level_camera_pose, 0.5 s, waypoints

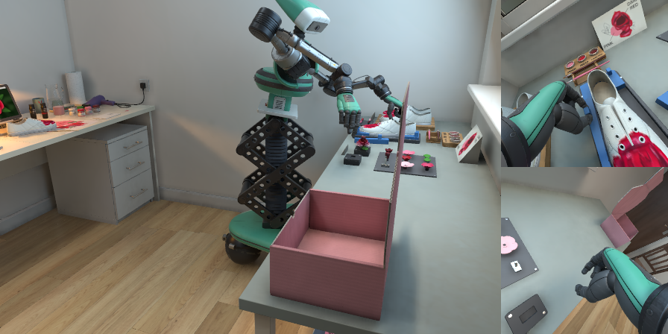R 357 376 1414, 0 100 0, 10 0 -99, 13, tips 15 27 124, 15 67 126, 7 43 74, -10 40 66, -22 40 59. L 692 466 1900, -4 98 -20, -94 4 34, 3, tips 16 -33 123, 16 -58 126, 7 -45 63, -10 -43 56, -22 -41 51. Base. Camera 519, -1 34 94, 100 2 0
R589594603500600500510500401013t500500500i500500500m500500500r500500500l500500500 L673616725496598480406504534003t500500500i500500500m500500500r500500500l500500500 B500500500

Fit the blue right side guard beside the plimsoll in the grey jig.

Rt499500500 L673619724493598481406500533000t504473489i505527487
